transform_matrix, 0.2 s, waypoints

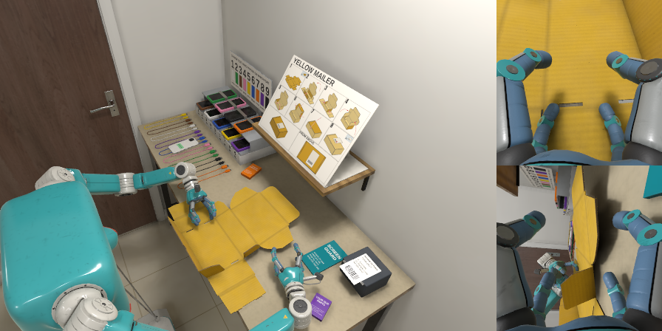R 640 -273 915, 44 90 -9, -56 19 -80, 90, tips 0 -52 123, 52 0 123, 0 52 123, -52 0 123. L 480 47 889, -5 -85 -53, -73 -33 60, 75, tips 0 45 123, 45 0 123, 0 -44 123, -43 0 123. Base. Camera 177 -772 1900, 40 65 -65, 85 -53 0
right matrix: 0.703 -0.562 0.436 0.640 -0.402 0.192 0.895 -0.273 -0.587 -0.805 -0.091 0.915; gripper: 0.090; thumb: 0.000 -0.052 0.123; index: 0.052 0.000 0.123; middle: 0.000 0.052 0.123; ring: -0.052 0.000 0.123
left matrix: 0.684 -0.728 -0.050 0.480 -0.415 -0.332 -0.847 0.047 0.600 0.599 -0.530 0.889; gripper: 0.075; thumb: 0.000 0.045 0.123; index: 0.045 0.000 0.123; middle: 0.000 -0.044 0.123; ring: -0.043 0.000 0.123
base: 0.000 0.000 0.000

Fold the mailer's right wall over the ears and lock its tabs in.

right matrix: 0.696 -0.565 0.443 0.659 -0.409 0.196 0.891 -0.263 -0.590 -0.802 -0.094 0.905; gripper: 0.091
left matrix: 0.685 -0.727 -0.052 0.479 -0.418 -0.334 -0.845 0.047 0.597 0.600 -0.532 0.879; gripper: 0.077; middle: 0.000 -0.046 0.123; ring: -0.046 0.000 0.123
